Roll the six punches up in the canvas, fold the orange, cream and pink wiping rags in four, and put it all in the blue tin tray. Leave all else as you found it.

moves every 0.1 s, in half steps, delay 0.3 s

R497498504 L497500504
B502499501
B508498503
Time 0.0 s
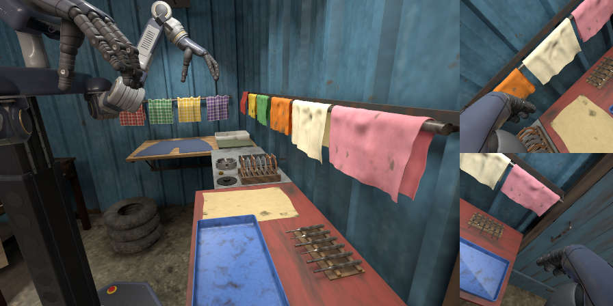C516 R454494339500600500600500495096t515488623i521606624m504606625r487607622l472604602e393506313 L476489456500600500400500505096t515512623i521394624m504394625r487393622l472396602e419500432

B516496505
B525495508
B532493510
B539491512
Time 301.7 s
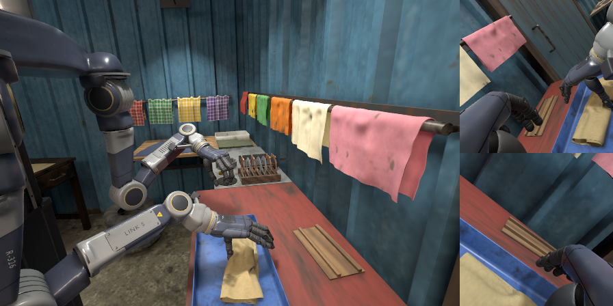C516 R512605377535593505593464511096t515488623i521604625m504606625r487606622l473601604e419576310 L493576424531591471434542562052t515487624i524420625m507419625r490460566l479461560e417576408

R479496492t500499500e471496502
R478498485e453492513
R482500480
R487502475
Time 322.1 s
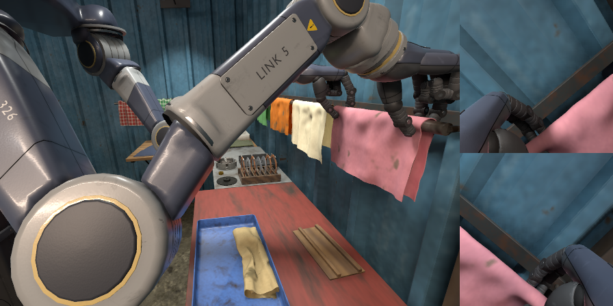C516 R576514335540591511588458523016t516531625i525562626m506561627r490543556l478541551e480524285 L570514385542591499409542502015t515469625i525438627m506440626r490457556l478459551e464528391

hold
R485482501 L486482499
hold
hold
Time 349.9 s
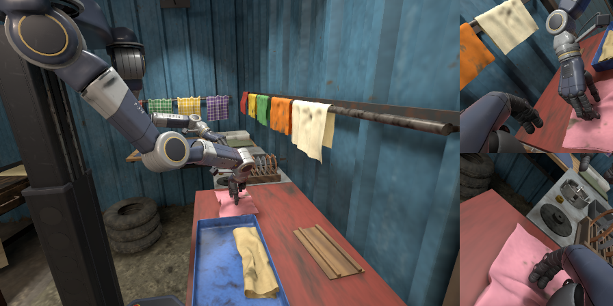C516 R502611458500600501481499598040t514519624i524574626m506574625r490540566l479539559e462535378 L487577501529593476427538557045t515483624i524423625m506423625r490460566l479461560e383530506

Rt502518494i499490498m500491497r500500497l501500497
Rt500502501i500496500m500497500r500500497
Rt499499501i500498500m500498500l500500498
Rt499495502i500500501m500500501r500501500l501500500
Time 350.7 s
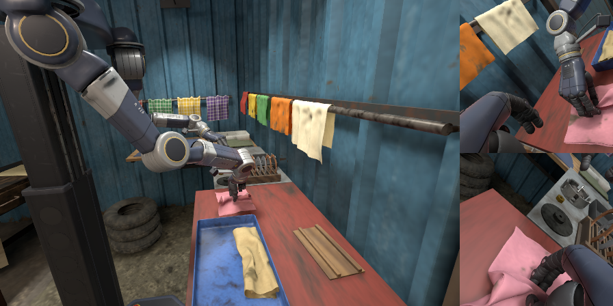C516 R502612458500600501481499598007t516539621i523561624m506562623r490540562l479539556e462535379 L487577501529593476427538557045t515483624i524423625m506423625r490460566l479461560e383530506

Rt499492501i501507501m500504501r500500502l500500501
Rt499493501i501506501r500500502
Rt500498501i501503501
Rt501510499i500496500m500496499r500501500l500500499
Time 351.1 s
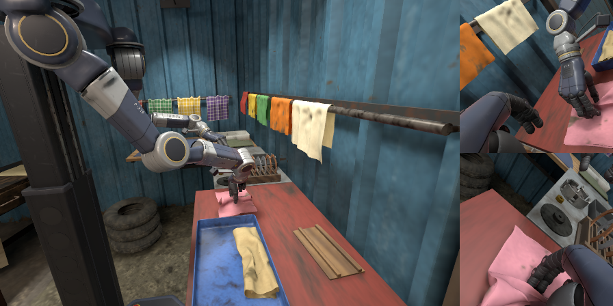C516 R502611458500600501481499598023t515528624i523566625m506567625r490540564l479539559e462535378 L487577501529593476427538557045t515483624i524423625m506423625r490460566l479461560e383530506

Rt502522494i499489498m500490497r500501498l500500498
Rt503533488i498484495m499485494r500500497l501500497
Rt502522491i498488496m500489496r500500497
Rt500507498i499495499m500496499r500500497l501501497
Rt500501500i500497500m500498500r500500497
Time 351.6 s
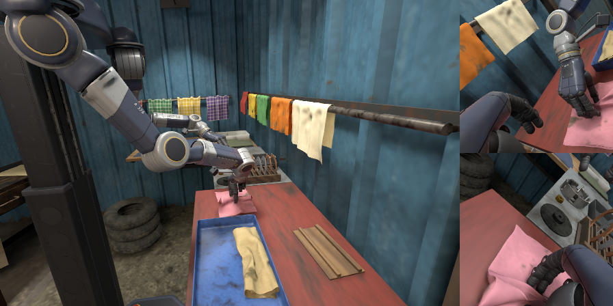C516 R502611458500600501481499598015t516534623i524564625m506564624r490540565l479539558e462535379 L487577501529593476427538557045t515483624i524423625m506423625r490460566l479461560e383530506

Rt500499501i500498500m500499500l500500498
Rt500497501i500499500m500499500r499500497l500500498
Rt500499501
Rt500508498i499495499m500495499r499501499l500501499
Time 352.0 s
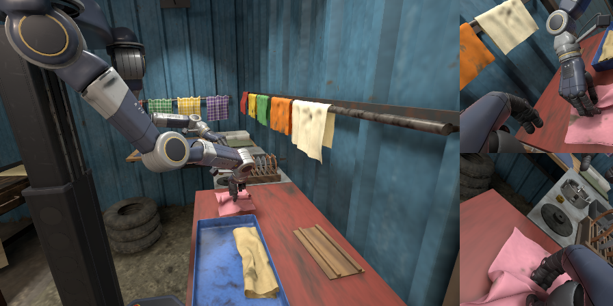C516 R502612458500600501481499598002t516542621i523559624m506560623r491540561l479540555e462535378 L487577501529593476427538557045t515483624i524423625m506423625r490460566l479461560e383530506

Rt502518493i499490497m499491497r500502499l500501499
Rt502519491i499489496m499490496l500501499
Rt502519491i499488496m499490495r500501498
Rr500501498l500501499
Rm500489495
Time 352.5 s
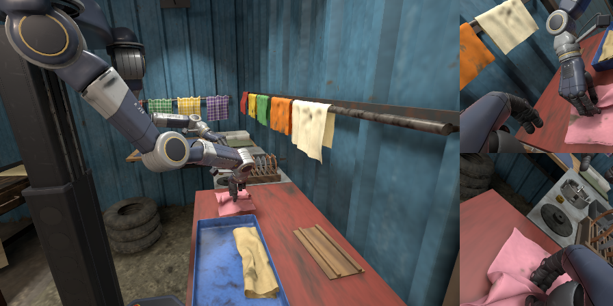C516 R502612458500600501481499598002t516542622i523559624m506559624r490541558l478541553e462535379 L487577501529593476427538557045t515483624i524423625m506423625r490460566l479461560e383530506

Rt502520491r500501499
Rl500500499
Ri497488496
R495502495
R495498495
R497492495i498487495m499489495
R498486498
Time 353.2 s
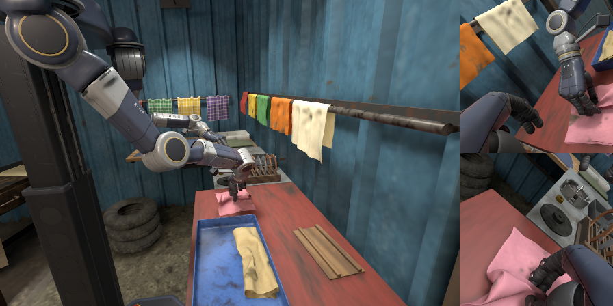C516 R503611458500600501481499598001t516542622i524558625m506558624r490543556l478542551e462535378 L487577501529593476427538557045t515483624i524423625m506423625r490460566l479461560e383530506

R498480498t502521490
R498478498
R496476497
R498476498
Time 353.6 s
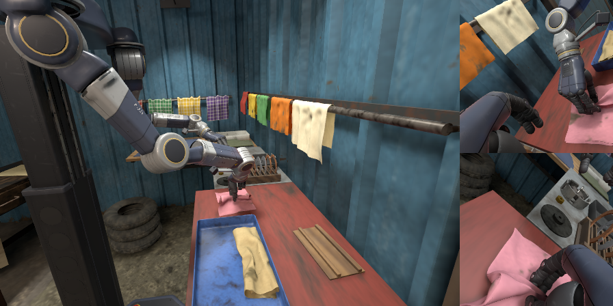C516 R502610457500600500481500598001t516541622i522558625m505557624r490543556l478542551e462535377 L487577501529593476427538557045t515483624i524423625m506423625r490460566l479461560e383531506

R498476498
R498476498
R498478498
R498482498
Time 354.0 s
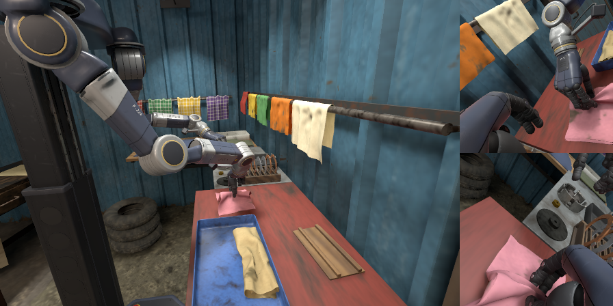C516 R502605457500600500481500598001t516541622i522558625m505557624r490543556l478542551e461536376 L487577501529593476427538557045t515483624i524423625m506423625r490460566l479461560e383530506

R498486498
R498492498
R498496498
hold
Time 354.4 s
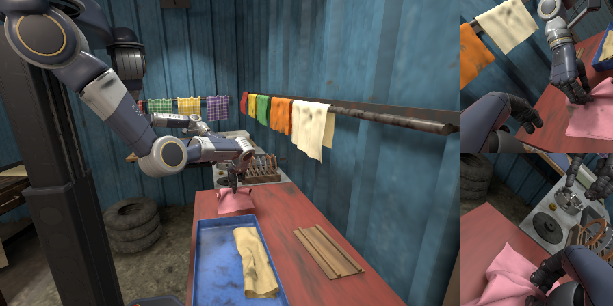C516 R502600457500600500481500598001t516541622i522558625m505557624r490543556l478542551e461537374 L487577501529593476427538557045t515483624i524423625m506423625r490460566l479461560e383530506

hold
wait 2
R498490500
R498480498
R499462496
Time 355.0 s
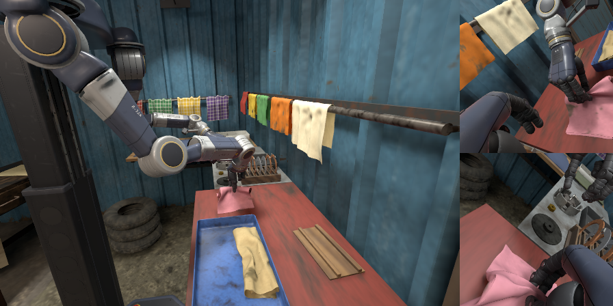C516 R502600457500600500481500598001t516541622i522558625m505557624r490543556l478542551e461537374 L487577501529593476427538557045t515483624i524423625m506423625r490460566l479461560e383530506

R497446493
R496434489
R495430483500502500500
R494434468500506500500
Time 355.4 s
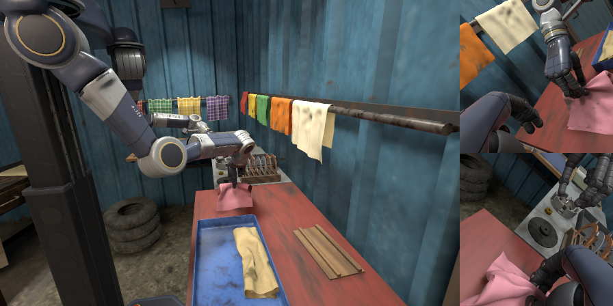C516 R502594457500600500481500598001t516541622i522558625m505557624r490543556l478542551e461537373 L487577501529593476427538557045t515483624i524423625m506423625r490460566l479461560e383530506

R493444454498510500500
R490462441496518501500
R487478432496526501500
R486488430496530501500
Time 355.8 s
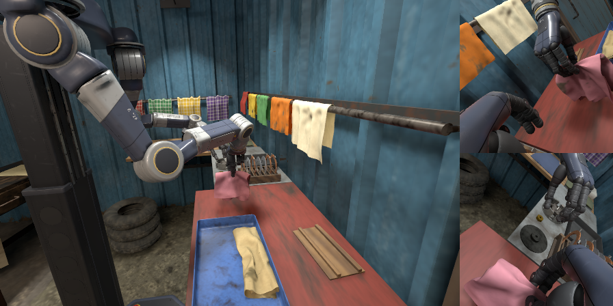C516 R501579452501600501484500599001t516541622i522558625m505557624r490543556l478542551e460538369 L487577501529593476427538557045t515483624i524423625m506423625r490460566l479461560e383530506

R485490432494530501500
R485492432493530503500
R485494432493530503500
R485494434494530501500m500489495
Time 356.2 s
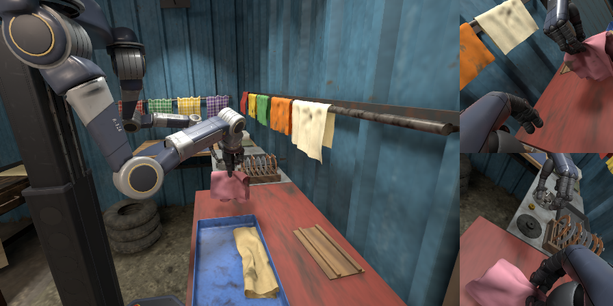C516 R499574436500600497506503600001t515541622i522558625m505557624r490543556l478542551e447545361 L487577501529593476427538557045t515483624i524423625m506423625r490460566l479461560e383530506

R485494434494530501500
R485496432494530501500
R485496432494530501500
R485496434493530503500
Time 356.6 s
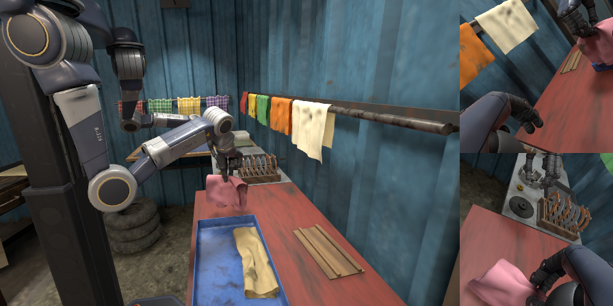C516 R495573421497600493529507595001t515541622i522558625m505558624r490543556l478542551e434548358 L487577501529593476427538557045t515483624i524423625m506423625r490460566l479461560e383530506

R485496434493528503500
R485496432493528503500t504522490
R483498431493530503500
R481500431495530503500
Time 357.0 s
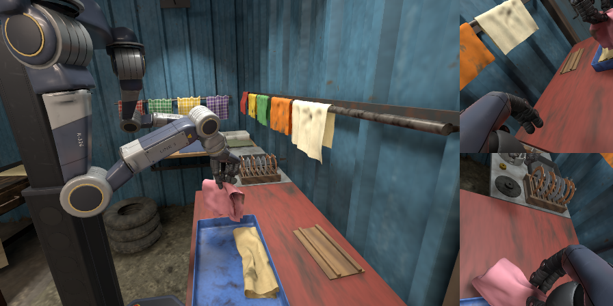C516 R493572409494599491547511587001t514541622i522558625m505558624r490543556l478542551e424549358 L487577501529593476427538557045t515483624i524423625m506423625r490460566l479461560e383530506

R482500429495530503500m500488495
R482500429493530503500
R481500431493530505500
R481502431495530505500i499487495
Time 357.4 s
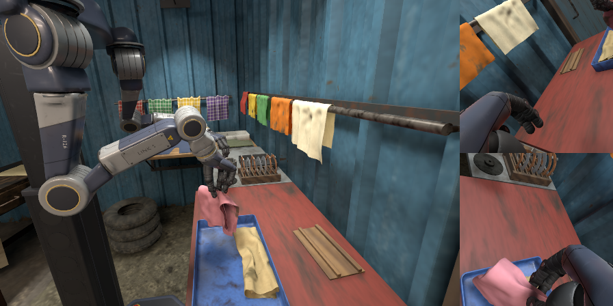C516 R489572394490599489566515574001t514541622i522557625m505558624r490543556l478542551e413548359 L487577501529593476427538557045t515483624i524423625m506423625r490460566l479461560e383530506

R482502429497528505500
R482502429496528507500
R481504431494530507500t504523490e487496522
R479506431494530507500m499487494
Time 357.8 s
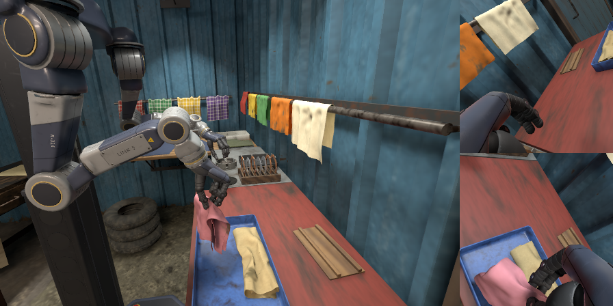C516 R485573378484598488580520556001t514541622i523556625m506558625r490543556l478542551e405547362 L487577501529593476427538557045t515483624i524423625m506423625r490460566l479461560e384530506

R479506431496528507500
R479506431498528510500t505524489
R479506432498530510500
R480508437496526507500
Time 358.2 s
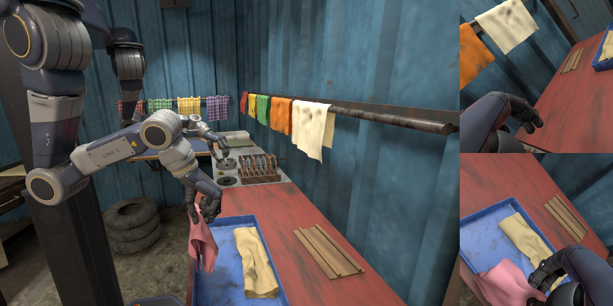C516 R481574363476597490589526537001t513541623i524555624m505558625r490543556l478542551e401546367 L487577501529593476427538557045t515483624i524423625m506423625r490460566l479461560e384531506

R482508445497522505500
R487504463499516506500
R492502478499508504500
R497502487498504502500
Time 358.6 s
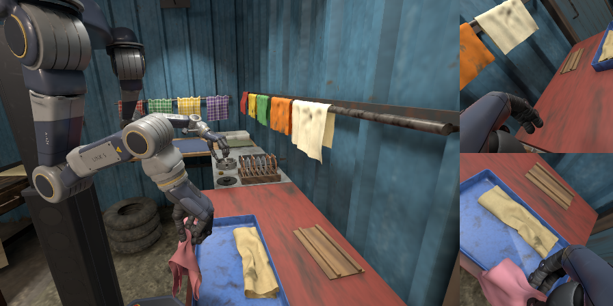C516 R477575350469595494593532517001t513541623i524555624m505558625r490543556l478542551e402546369 L487577501529593476427538557045t515483624i524423625m506423625r490460566l479461560e384531506

hold
hold
hold
hold
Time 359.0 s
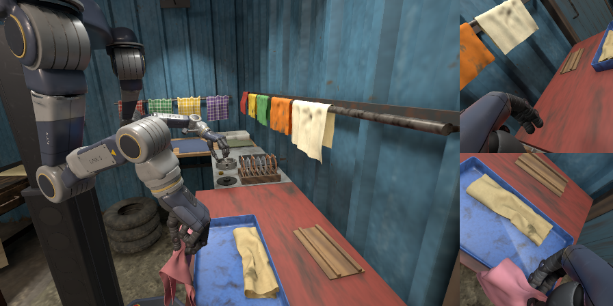C516 R476576345466594495593534511001t512541623i524555624m505558625r490543556l478542551e404546370 L487577501529593476427538557045t515483624i524423625m506423625r490460566l479461560e384531506

hold
hold
hold
hold
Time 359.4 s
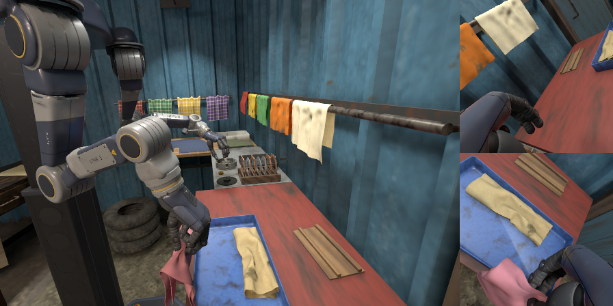C516 R476576345466594495593534511001t512541623i524555624m505558625r490543556l478542551e403546370 L487577501529593476427538557045t515483624i524423625m506423625r490460566l479461560e384531506

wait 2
R494500499
R488502498
R481508494
R477514493
R477522493
